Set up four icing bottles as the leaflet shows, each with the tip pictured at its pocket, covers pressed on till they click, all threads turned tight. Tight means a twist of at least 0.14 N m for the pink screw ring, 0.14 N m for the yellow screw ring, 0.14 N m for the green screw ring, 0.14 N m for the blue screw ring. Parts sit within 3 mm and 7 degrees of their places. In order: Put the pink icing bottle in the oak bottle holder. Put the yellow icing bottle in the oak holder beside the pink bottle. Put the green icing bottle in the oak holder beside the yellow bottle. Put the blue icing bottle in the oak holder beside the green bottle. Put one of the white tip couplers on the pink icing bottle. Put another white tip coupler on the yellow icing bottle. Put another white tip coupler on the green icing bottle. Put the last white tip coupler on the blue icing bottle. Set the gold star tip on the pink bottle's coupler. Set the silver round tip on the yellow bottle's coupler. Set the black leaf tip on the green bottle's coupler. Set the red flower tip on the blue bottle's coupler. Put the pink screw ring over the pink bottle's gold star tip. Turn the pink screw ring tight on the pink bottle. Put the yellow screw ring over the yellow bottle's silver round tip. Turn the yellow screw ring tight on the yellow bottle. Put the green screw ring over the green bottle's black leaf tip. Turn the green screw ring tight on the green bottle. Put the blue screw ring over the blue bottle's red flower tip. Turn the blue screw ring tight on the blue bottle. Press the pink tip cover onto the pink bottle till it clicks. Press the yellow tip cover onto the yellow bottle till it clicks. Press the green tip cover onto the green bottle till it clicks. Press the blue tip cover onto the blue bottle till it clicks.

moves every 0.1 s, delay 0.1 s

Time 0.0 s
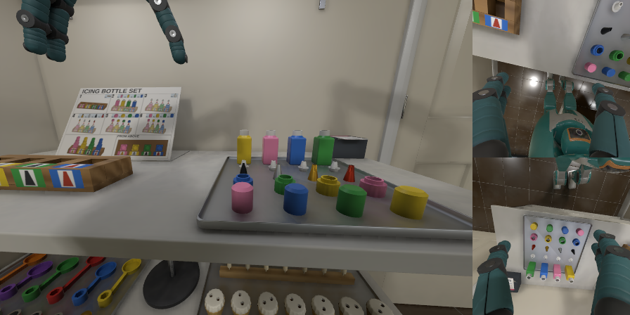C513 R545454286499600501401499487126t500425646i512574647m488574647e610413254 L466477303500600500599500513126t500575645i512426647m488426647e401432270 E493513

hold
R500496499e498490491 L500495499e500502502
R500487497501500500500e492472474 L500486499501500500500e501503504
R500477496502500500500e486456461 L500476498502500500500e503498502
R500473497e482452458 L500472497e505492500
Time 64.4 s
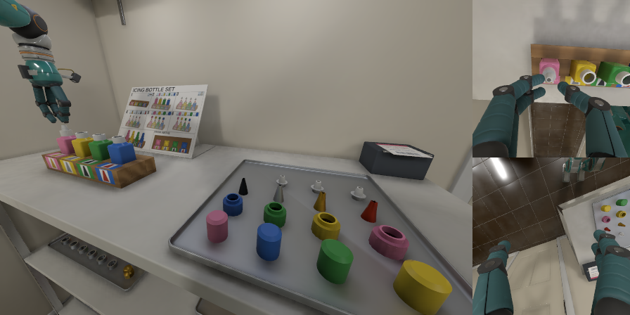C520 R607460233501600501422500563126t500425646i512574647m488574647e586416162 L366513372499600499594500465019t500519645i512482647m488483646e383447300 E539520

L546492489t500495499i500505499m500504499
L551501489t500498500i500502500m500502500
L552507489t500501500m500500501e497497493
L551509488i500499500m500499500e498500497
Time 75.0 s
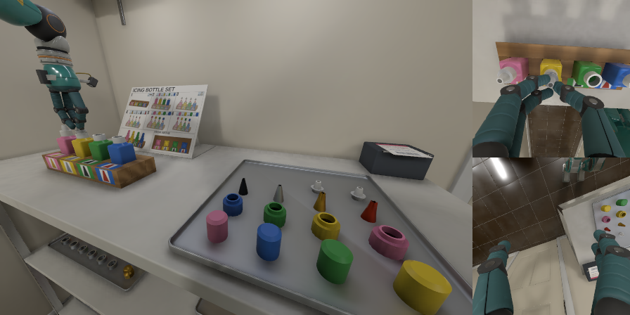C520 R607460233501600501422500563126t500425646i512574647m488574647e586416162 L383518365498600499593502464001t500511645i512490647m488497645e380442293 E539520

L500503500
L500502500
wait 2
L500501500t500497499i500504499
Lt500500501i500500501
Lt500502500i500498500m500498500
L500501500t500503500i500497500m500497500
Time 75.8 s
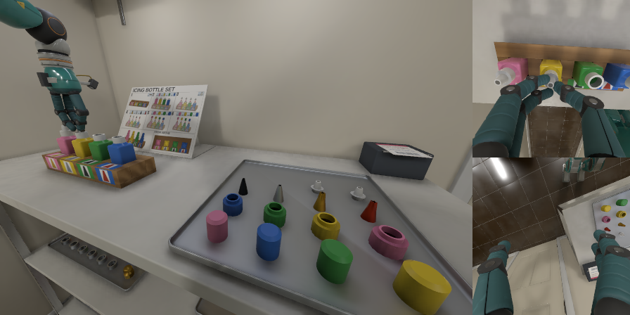C520 R607460233501600501422500563126t500425646i512574647m488574647e586416162 L383519365498600499593502464001t500512646i512490647m488497645e380442293 E539520

Lt500504499i500496499m500495500
Lt500508500i500493500m500489501
Lt500505500m500489502
L500499500i500496500
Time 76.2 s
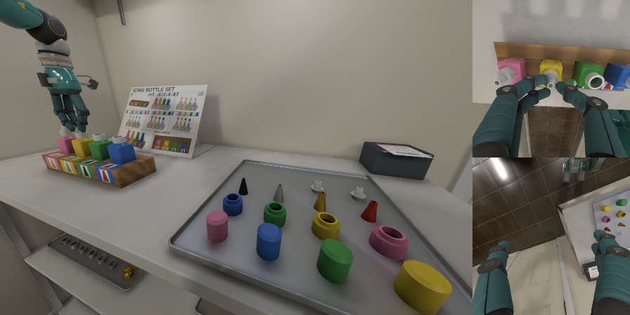C520 R607460233501600501422500563126t500425646i512574647m488574647e586416162 L383519365498600499593502464013t500517646i512485647m488490645e380442293 E539520

L503490499500500499500m500495501
L508480498t500499500i500501500m500499501
L523479495499500499500
L539484491
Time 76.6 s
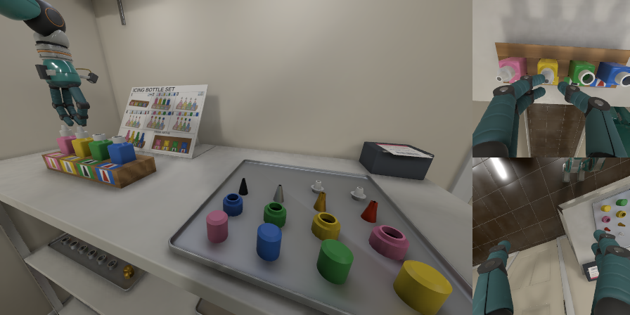C520 R607460233501600501422500563126t500425646i512574647m488574647e586416162 L386514365499600499593501465018t500519646i512483647m488483647e380441292 E539520

L549492488
L553500488e500502501
L554506488e501506506
L554509488
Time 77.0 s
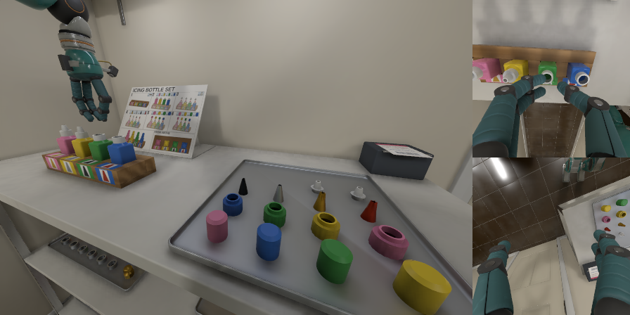C520 R607460233501600501422500563126t500425646i512574647m488574647e586416162 L407512360499600499593500464017t500518646i512483647m488484647e380440292 E539520

L553510488
L553510488
L553509488
L553510488
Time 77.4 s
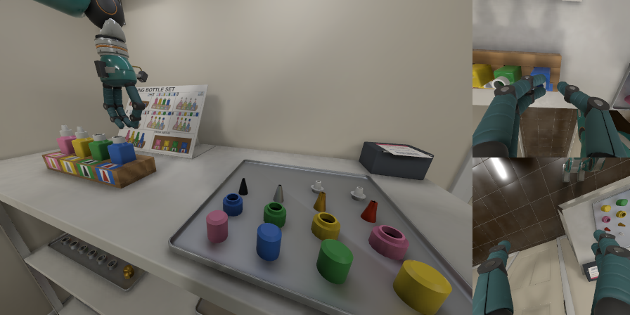C520 R607460233501600501422500563126t500425646i512574647m488574647e586416162 L431516355499600499593500464017t500518646i512483647m488484647e383444298 E539520

L554510488
L554509488
L553509488501500500500
L553510488
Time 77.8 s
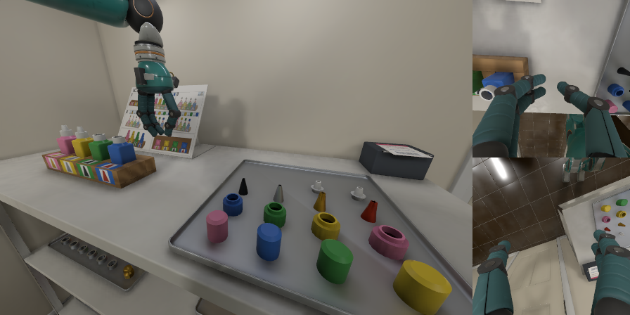C520 R607460233501600501422500563126t500425646i512574647m488574647e586416162 L454520349500600499593500464017t500518646i512483647m488484647e390451309 E539520

L553510488e533518527
L553510488
L554509488
L553510488
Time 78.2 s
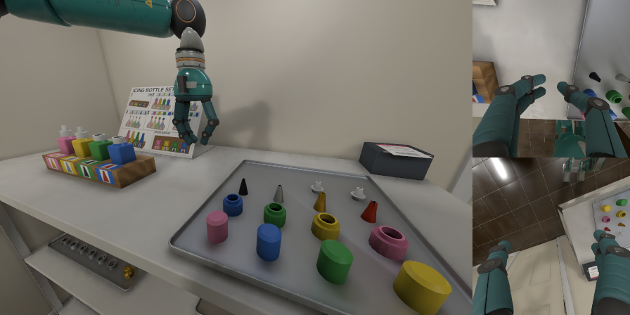C520 R607460233501600501422500563126t500425646i512574647m488574647e586416162 L478524344499600500593500464017t500518646i512483647m488484647e404460321 E539520

L553509489500500499500
L553510488
L554510488
L554509488
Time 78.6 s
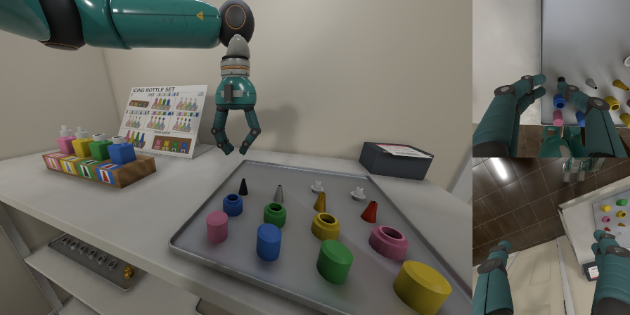C520 R607460233501600501422500563126t500425646i512574647m488574647e586416162 L501529339500600499593500464017t500518646i512483647m488484647e424469329 E539520

L553509488
L553510488
L553510488
L553509488
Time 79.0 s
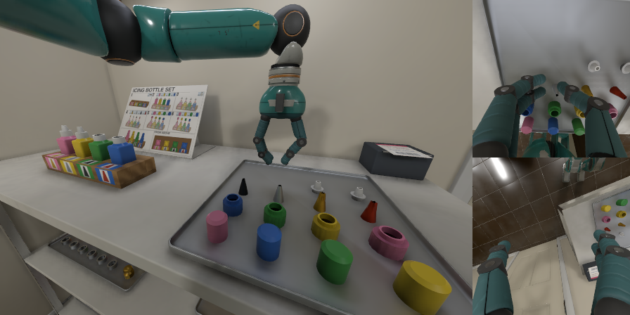C520 R607460233501600501422500563126t500425646i512574647m488574647e586416162 L525533334500600500593500464017t500518646i512483647m488484647e447474331 E539520

L546508489
L536506492
L524504495
L513503497
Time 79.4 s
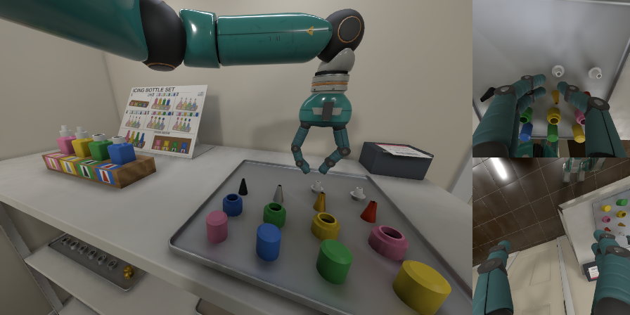C520 R607460233501600501422500563126t500425646i512574647m488574647e586416162 L543536329500600500593500464017t500518646i512483647m488484647e467477327 E539520

L506501499
L504500499
L502500500
hold
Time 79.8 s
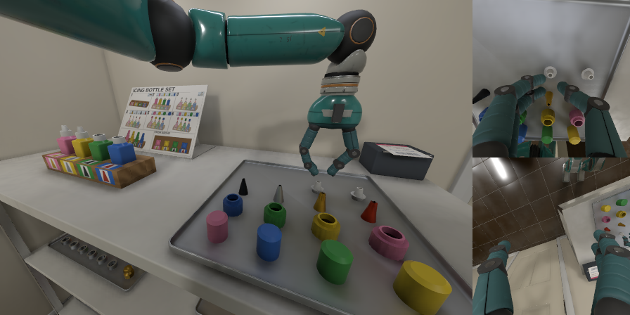C520 R607460233501600501422500563126t500425646i512574647m488574647e586416162 L546537329500600500593500464017t500518646i512483647m488484647e471477325 E539520

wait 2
L500500500
L500504500
L500512500
L499519501
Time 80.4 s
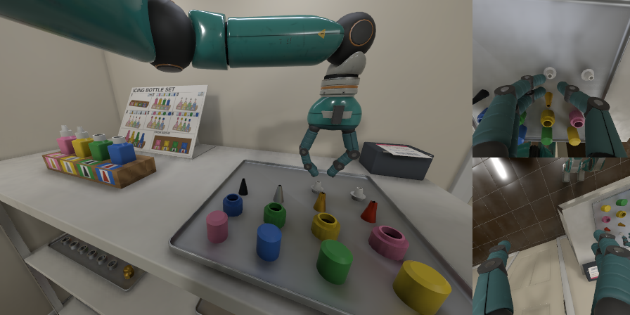C520 R607460233501600501422500563126t500425646i512574647m488574647e586416162 L546538329500600500593500464017t500518646i512483647m488484647e471478325 E539520

L499520501
L500516500
L500508500
L500502500
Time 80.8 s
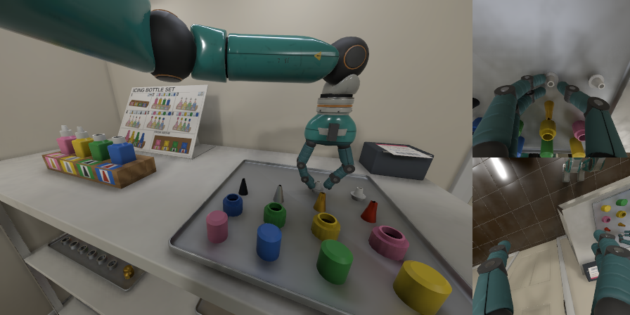C520 R607460233501600501422500563126t500425646i512574647m488574647e586416162 L546545329500600500593500464017t500518646i512483647m488484647e471482325 E539520

hold
Lt500495500i500506500m500506500
hold
Lt500495500m500506500
Lt500495500i500506500m500507500
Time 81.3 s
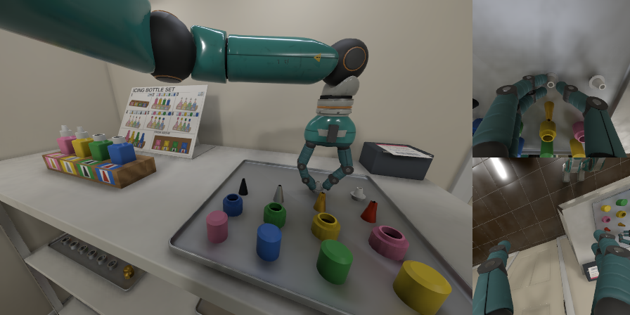C520 R607460233501600501422500563126t500425646i512574647m488574647e586416162 L546546329500600500593500464011t500515646i512487647m488487647e471482325 E539520

Lt500495500i500506500m500506500
Lt500498499i500502499m500502499
Lt500496498i500504498m500502498
Lt500493496i500506496m500503497
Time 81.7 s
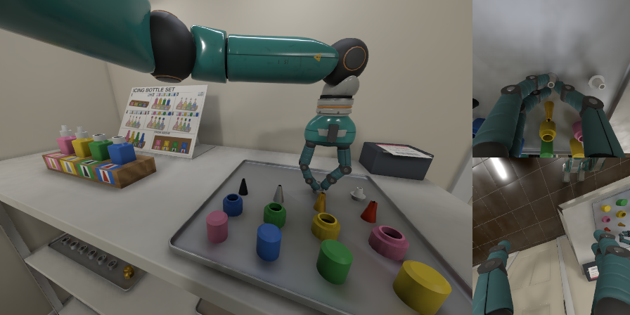C520 R607460233501600501422500563126t500425646i512574647m488574647e586416162 L546545329500600500593500464004t500512646i512489648m488494647e471482325 E539520

hold
Lt500493497i500508497m500503499
Lt500494498
hold
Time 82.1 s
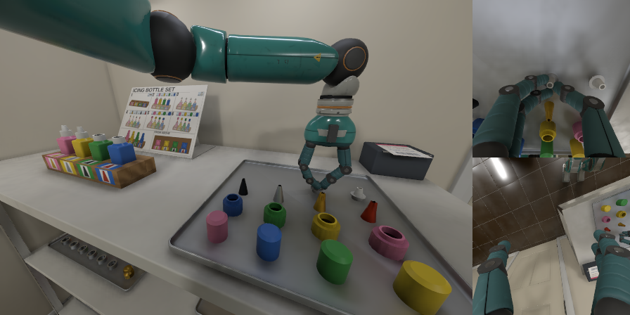C520 R607460233501600501422500563126t500425646i512574647m488574647e586416162 L546546329500600500593500464001t500510645i512489647m488496644e471482325 E539520

Li500509497
L499496500
L496486501
L488476502
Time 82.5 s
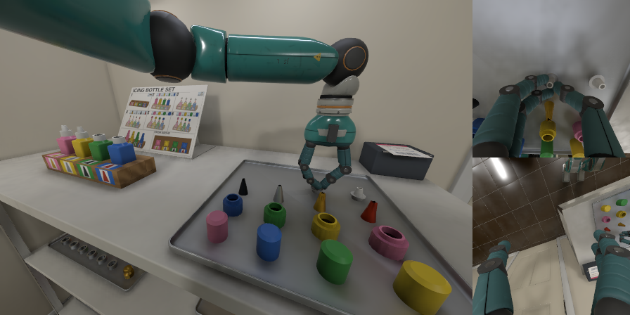C520 R607460233501600501422500563126t500425646i512574647m488574647e586416162 L546545329500600500593500464000t500510645i512489647m488497645e471482325 E539520

L473471505
L461473508
L453479510e454484511
L449485510
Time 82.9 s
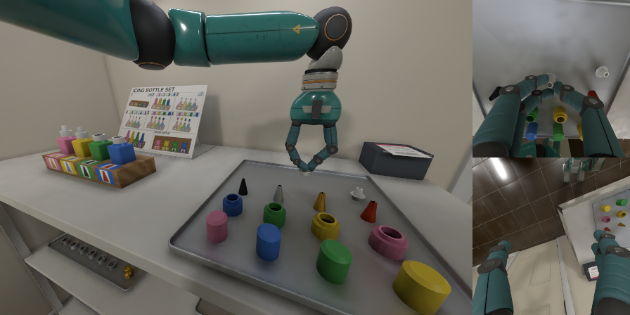C520 R607460233501600501422500563126t500425646i512574647m488574647e586416162 L535534331501600501593500464000t500510645i512489647m488497645e460476329 E539520

L448488510
L448490510
L448492511
L449492511
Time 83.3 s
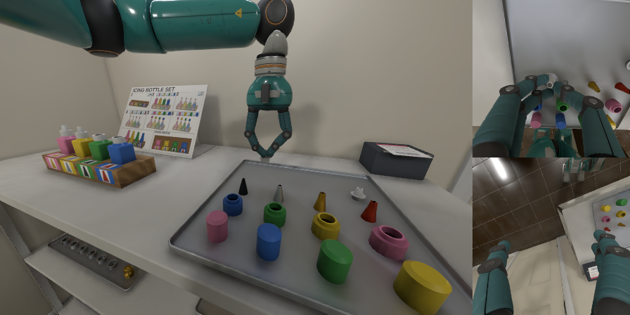C520 R607460233501600501422500563126t500425646i512574647m488574647e586416162 L513528335501600500593499464000t500510645i512489647m488497645e438470331 E539520

L449492510
L448492510
L448492510
L448491511
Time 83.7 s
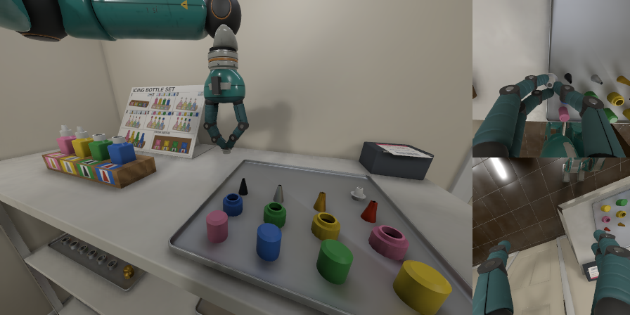C520 R607460233501600501422500563126t500425646i512574647m488574647e586416162 L490524340501600500593499464000t500510645i512489647m488497645e416465326 E539520

L448491511
L448492510
L448492510
L449492510
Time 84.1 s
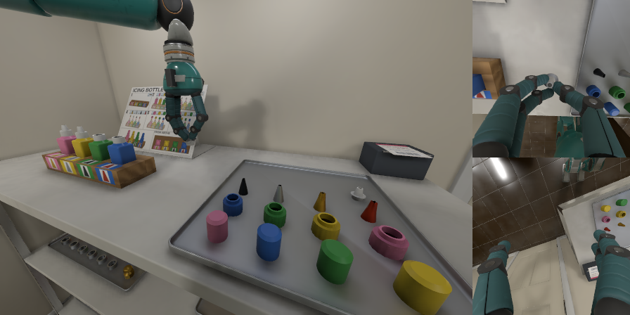C520 R607460233501600501422500563126t500425646i512574647m488574647e586416162 L467521345500600500593499464000t500510645i512489647m488497645e398457316 E539520

L449491511t500496499i500510496
L448491511
L448492511
L448492510
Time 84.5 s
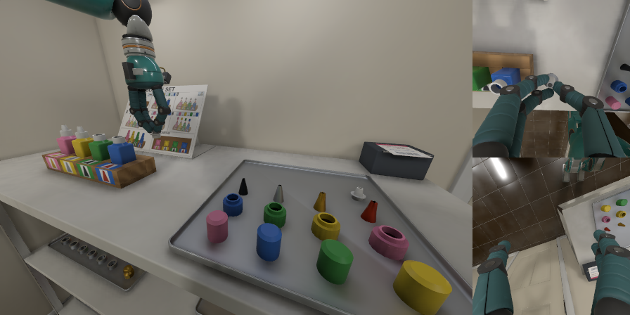C520 R607460233501600501422500563126t500425646i512574647m488574647e586416162 L444517349500600500593499464001t500511645i512489647m488497645e386447303 E539520

L448491510501500500500e487486475
L449492511
L449493511
L451495510
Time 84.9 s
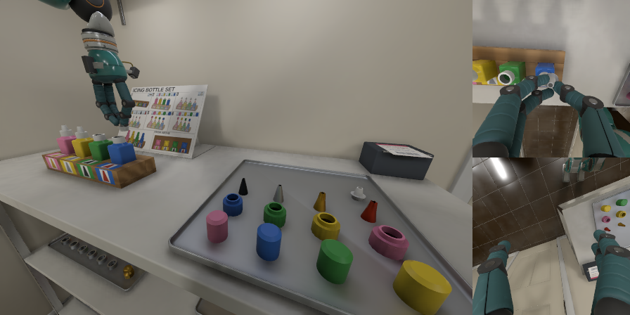C520 R607460233501600501422500563126t500425646i512574647m488574647e586416162 L422513354501600500593499464001t500511646i512489647m488497645e380441292 E539520

L460497508
L471500506
L482502504
L491502502
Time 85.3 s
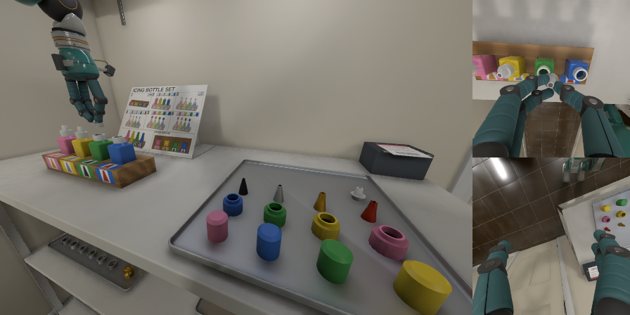C520 R607460233501600501422500563126t500425646i512574647m488574647e586416162 L404512357501600500593499464001t500511646i512489647m488497645e379438288 E539520

L496502501
hold
L500501500
hold
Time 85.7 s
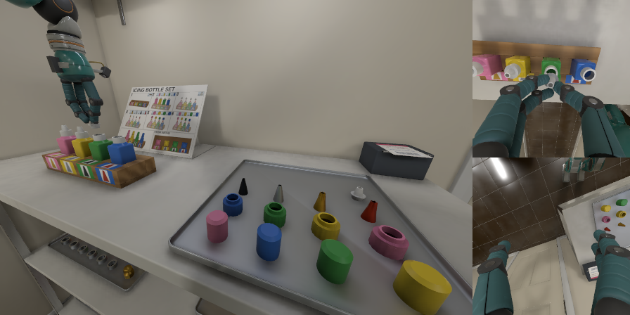C520 R607460233501600501422500563126t500425646i512574647m488574647e586416162 L401512358500600500593500464001t500511646i512489647m488497645e379438288 E539520

hold
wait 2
L501505501499500501500
L502509501499500503500
L502509501
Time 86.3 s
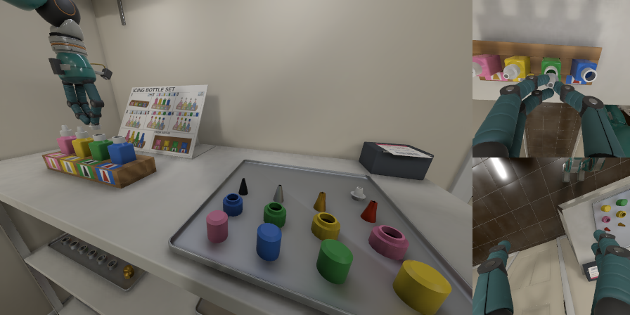C520 R607460233501600501422500563126t500425646i512574647m488574647e586416162 L401514358499600499593501464001t500511646i512489647m488497645e379438289 E539520

L501506501
L500504500
hold
hold
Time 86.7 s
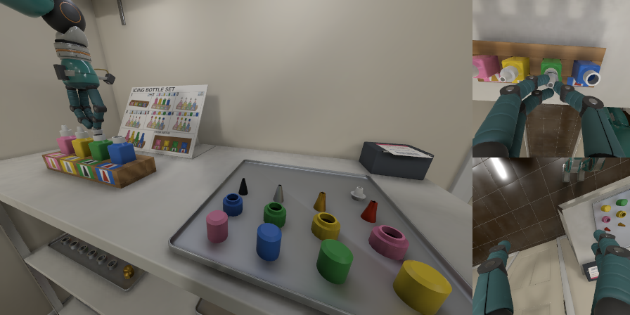C520 R607460233501600501422500563126t500425646i512574647m488574647e586416162 L402516358497600499593502464001t500511646i512489647m488497645e379439290 E539520

hold
L500502500
L500505500
L500507500
L500506500
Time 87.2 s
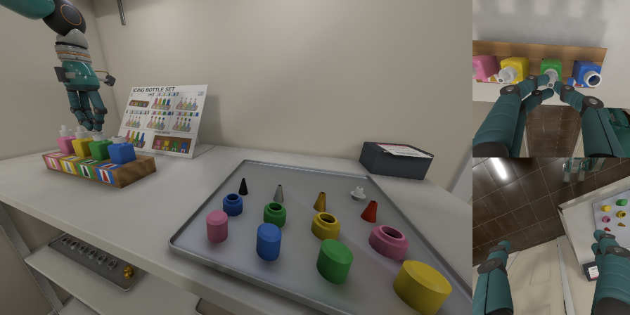C520 R607460233501600501422500563126t500425646i512574647m488574647e586416162 L402518358498600499593502464001t500511646i512489647m488497645e379439290 E539520

L500505500
L500503500
L500502500
hold
hold
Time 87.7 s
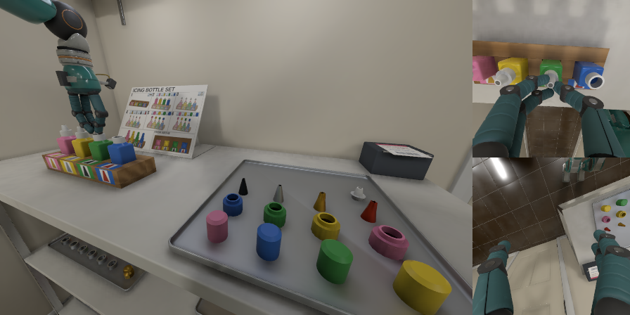C520 R607460233501600501422500563126t500425646i512574647m488574647e586416162 L402519358498600499593502464001t500511646i512490647m488497645e380440291 E539520

L500500500i500506498
Lt500499499i500502499
Lt500501500i500499500m500499500
Lt500502500i500498500m500497500
Lt500504500i500497500m500496500
Lt500505500i500496500m500495500
